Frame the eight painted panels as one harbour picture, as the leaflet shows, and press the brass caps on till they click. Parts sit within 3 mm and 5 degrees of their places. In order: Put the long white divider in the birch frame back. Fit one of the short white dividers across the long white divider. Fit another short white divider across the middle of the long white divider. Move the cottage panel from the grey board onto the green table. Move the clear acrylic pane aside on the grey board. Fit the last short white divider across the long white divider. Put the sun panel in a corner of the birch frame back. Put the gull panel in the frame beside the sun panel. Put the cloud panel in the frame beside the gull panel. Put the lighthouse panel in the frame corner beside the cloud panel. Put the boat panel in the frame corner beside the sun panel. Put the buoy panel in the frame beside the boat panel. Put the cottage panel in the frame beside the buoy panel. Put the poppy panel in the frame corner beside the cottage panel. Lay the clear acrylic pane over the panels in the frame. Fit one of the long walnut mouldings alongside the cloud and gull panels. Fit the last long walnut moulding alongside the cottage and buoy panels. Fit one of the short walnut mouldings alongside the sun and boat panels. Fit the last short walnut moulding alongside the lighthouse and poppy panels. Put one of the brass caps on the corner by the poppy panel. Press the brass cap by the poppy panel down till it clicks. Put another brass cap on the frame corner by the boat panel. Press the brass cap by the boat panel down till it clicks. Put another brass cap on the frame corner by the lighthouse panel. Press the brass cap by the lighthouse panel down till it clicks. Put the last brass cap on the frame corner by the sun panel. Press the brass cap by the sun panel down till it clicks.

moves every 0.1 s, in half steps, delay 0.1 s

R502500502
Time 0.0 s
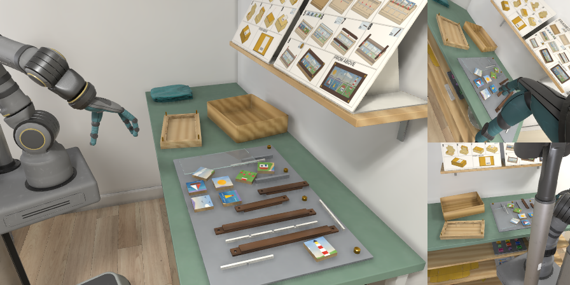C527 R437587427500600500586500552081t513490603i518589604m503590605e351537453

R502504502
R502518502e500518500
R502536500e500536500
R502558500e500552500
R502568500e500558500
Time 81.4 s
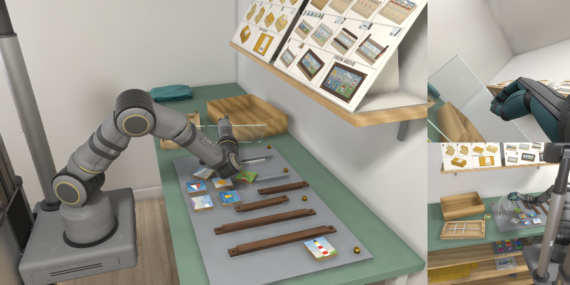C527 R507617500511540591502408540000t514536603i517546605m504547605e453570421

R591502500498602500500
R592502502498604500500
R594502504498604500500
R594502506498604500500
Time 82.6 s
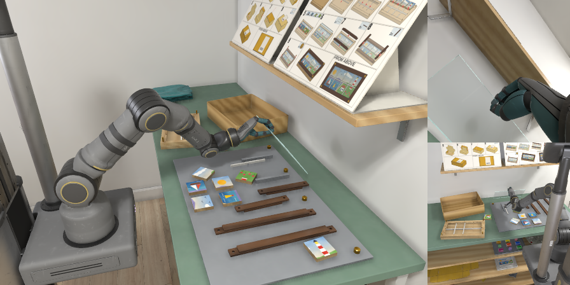C527 R544622499590541516539409511000t514536603i517546605m504547605e457575437

hold
R500502500
hold
hold
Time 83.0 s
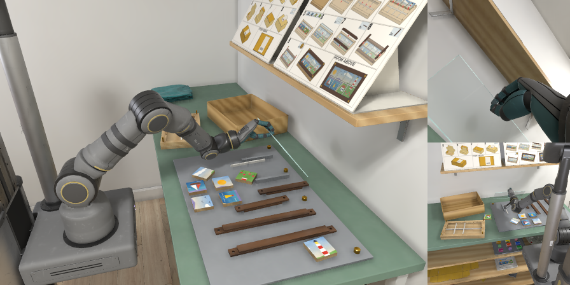C527 R544624499590541515539409511000t514536603i517546605m504547605e458577438

hold
R500508498498498498500
R500520498
R498532498496496499500
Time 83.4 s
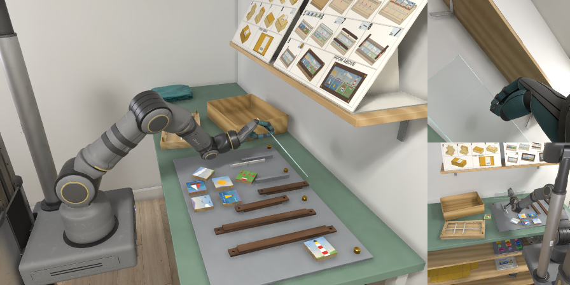C527 R544624499590541515539409512000t514536603i517546605m504547605e459577438

R496540499496496499500
R485544495499494504500
R474546490502494510500
R465546488507492515500
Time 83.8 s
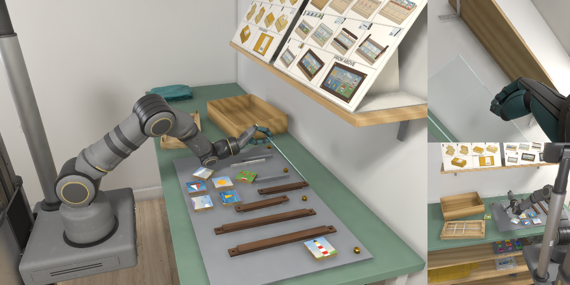C527 R543630499590541517539409514000t514536603i517546605m504547605e460579438

R463546486507494517500t501506498i500493497m500497498
R465548488504496522500t500502499i500498499m500499499
R470550491499498527500t500500499i500501500m500501500
R479552494495498531500t500499499i500502500m500502500
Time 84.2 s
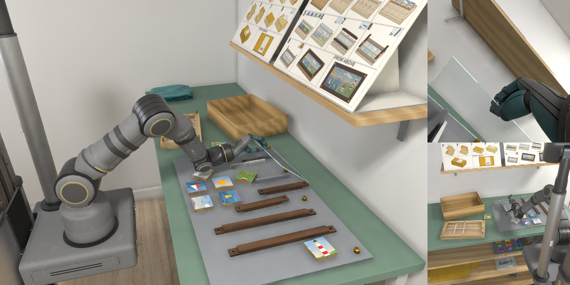C527 R537637498585548521547413513000t514535603i518546605m503547604e460579437

R485552495493500532500t500501500i500501500m500501500
R491548495493500528500t500499500i500501500m500501500
R493544497494500521500t500496500i500504500m500504500
R496540499496500515500t500491501i500508501m500506501
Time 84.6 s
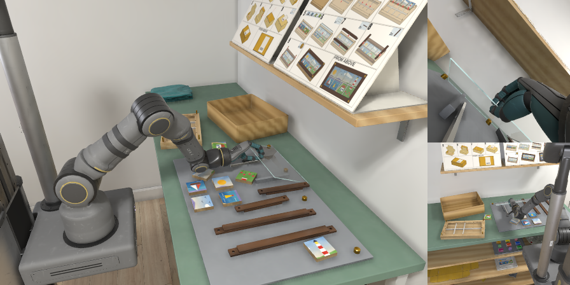C527 R535645497577561519559421515003t514533603i518548605m503549604e460578436

R493534497t499490502m500506501
R474524492499500506500t499493501
R455504486499500506500i500501500e488482488
R459458487496500513500
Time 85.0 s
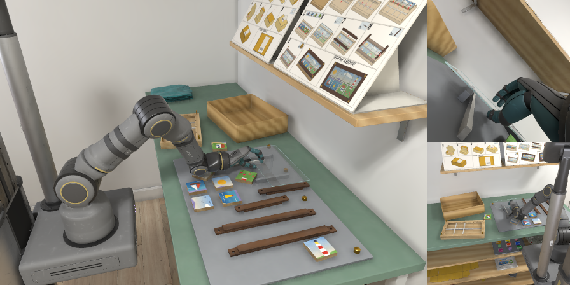C527 R533651497573565519563424516019t513524604i518555606m503555605e461579436

R478416492495500517500
R494414499
hold
R500472500499500504500
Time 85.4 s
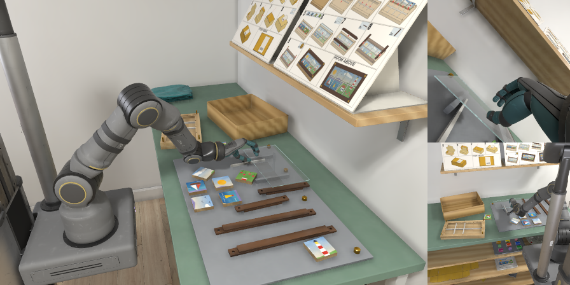C527 R529641495568571517569429518020t513523604i518555605m503555605e454571433

hold
hold
hold
R492508503
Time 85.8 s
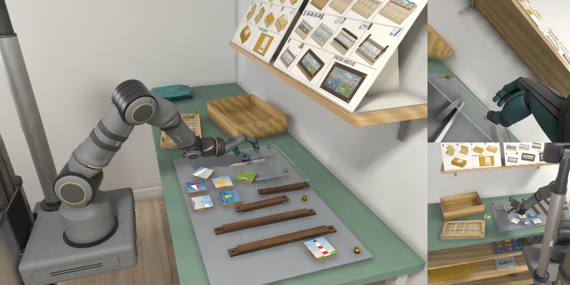C527 R528639495568572517569430518020t513523604i518555605m503555605e451568433

R487516508500498500500t500502500i500498500m500498500
R482522513499486504500t500503499i500497499
R484522515497472507500t500501500i500499500
R492518514493454517500t500504499i500497499
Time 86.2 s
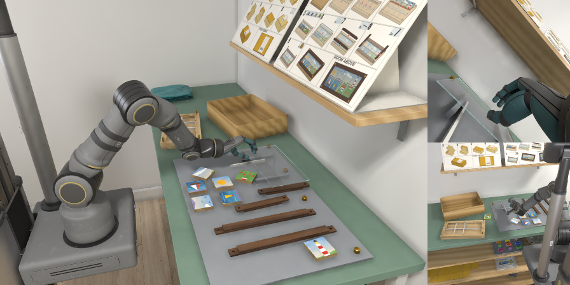C527 R527641497567572519569431520016t513525604i518553605m503554605e451569433

R500512512489444528500t501508499i500495499m500498499
R508506511476454547500t500499500i500499500m500499500
R510504508464472561500t500497501i500503501m500501500
R506500509462486559500
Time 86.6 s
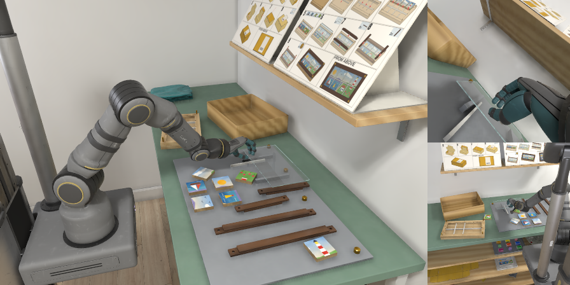C527 R526644499549583528571444542011t513528603i518551605m503553605e450567429

R500500512468492552500
R496494515479494542500
R500494514483496533500
R502486514485498529500
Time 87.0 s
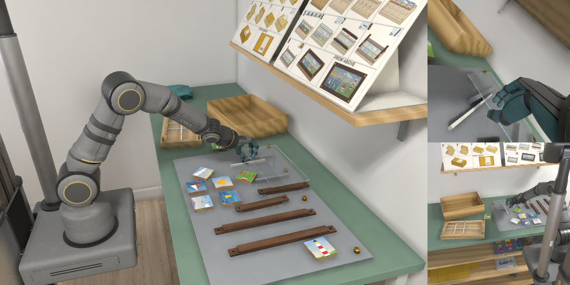C527 R526646500523596514581473552016t513525604i518554605m503554605e443564438

R502486512483496529500
R502488512474488537500
R499494508468476540500
R495500505473452529500
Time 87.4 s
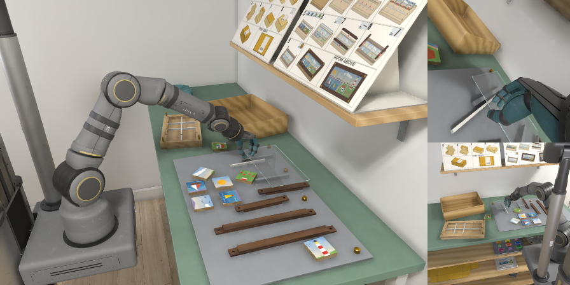C527 R526644502506600506582491557016t513525604i518554605m503554605e438566452

R486502500483430517500
R481502497495412507500
R479502498502404502500
R477502498506400499500e549522467
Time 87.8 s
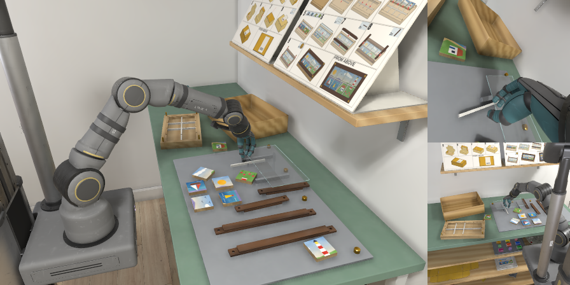C527 R523645503496600495558506581016t513525604i518554605m503554605e444570453

R477502498508400499500e549528477
R477502498508400499500e550538485
R479502498508404499500
R481504497508412499500
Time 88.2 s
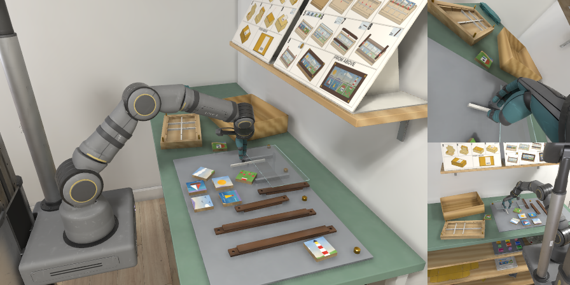C527 R520645503499600497511503599016t513525604i518554605m503554605e451573449

R485508496506428499500
R489518496504452499500
R493524497
hold
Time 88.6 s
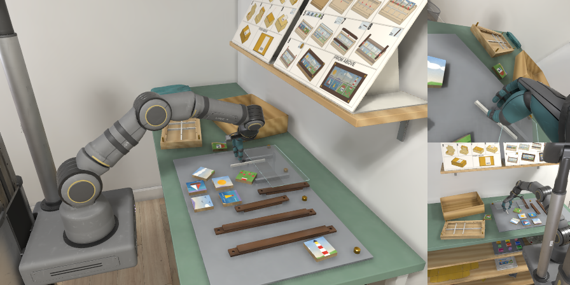C527 R518647503500600500475500597016t513525604i518554605m503554605e457580448

R498512498
hold
hold
R500500500
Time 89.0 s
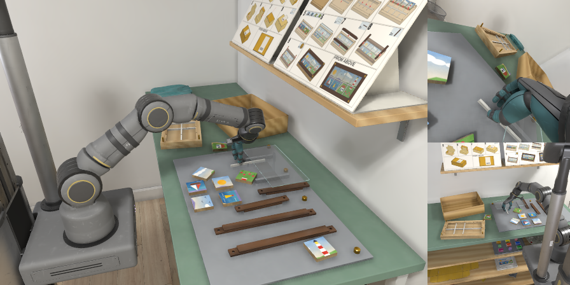C527 R517649502500600500472500596016t513525604i518554605m503554605e458581448

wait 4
R500500500
hold
hold
hold
R500502500
R500506498
R502510498
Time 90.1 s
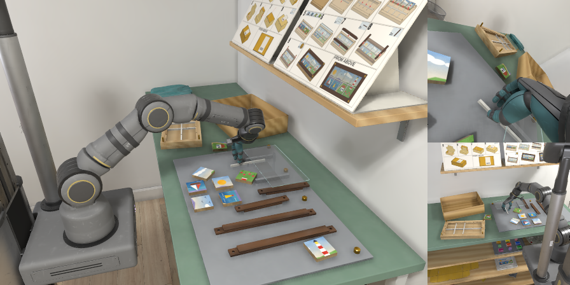C527 R517649503500600500473500596016t513525604i518554605m503554605e458582449

R502512498
R502512498
R500512500
R500512500
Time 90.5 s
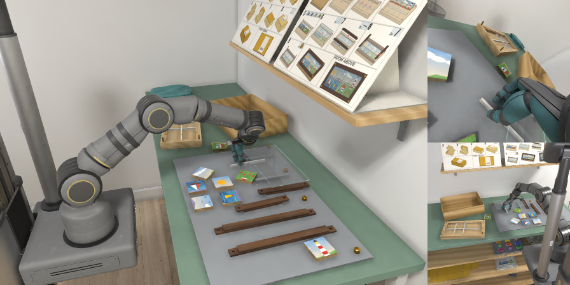C527 R518651503500600500473500596016t513525604i518554605m503554605e459582449

R500512500
R500512498
R500512498
R500510498
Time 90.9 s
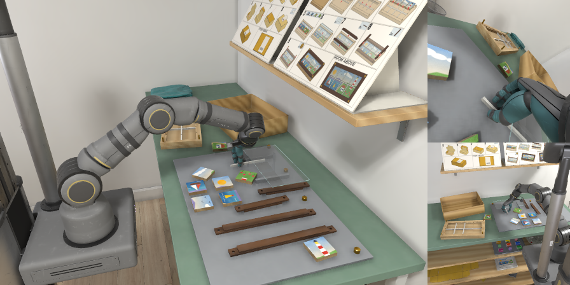C527 R517653503500600500472500596016t513525604i518554605m503554605e459583449

R502508498
R502498498
hold
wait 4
Rt500505500i500495500m500495500
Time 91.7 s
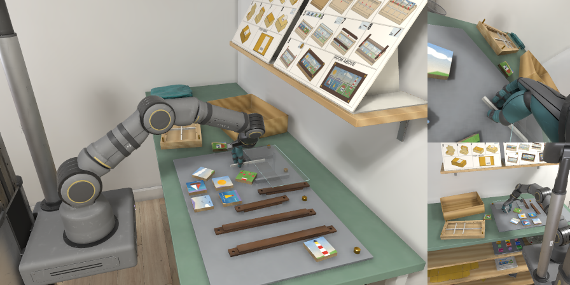C527 R518653503500600500473500596016t513525604i518554605m503554605e459583449

hold
Rt500505500i500494500m500495500
Rt500504500i500494500m500495500
Rt500504500i500494500m500495500
